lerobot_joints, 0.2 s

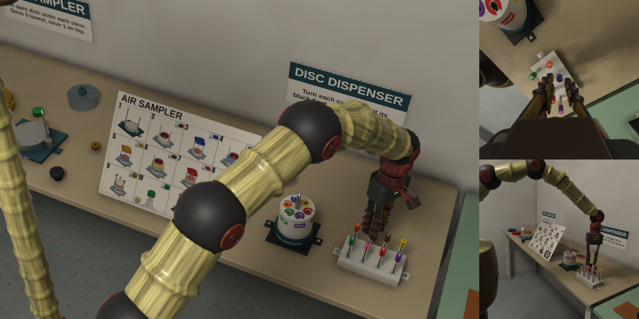R joints 2 45 20 65 0 51 -82, 759 -24 898, -1 0 -100, 98 -17 -1, 25. Torso joints 263. Base. Camera -258 -481 2105, 53 49 -69, 71 -70 5
{"j1.pos": 2.0, "j2.pos": 45.0, "j3.pos": 19.6, "j4.pos": 64.7, "j5.pos": 0.0, "j6.pos": 50.9, "j7.pos": -82.0, "grip.pos": 19, "t1.pos": 263.2, "forward.pos": 0.0, "left.pos": 0.0, "turn_left.pos": 0.0}

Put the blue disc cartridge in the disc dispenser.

{"j1.pos": 2.0, "j2.pos": 45.2, "j3.pos": 19.8, "j4.pos": 64.7, "j5.pos": 0.0, "j6.pos": 50.2, "j7.pos": -82.0, "grip.pos": 7, "t1.pos": 263.3, "forward.pos": 0.0, "left.pos": 0.0, "turn_left.pos": 0.0}
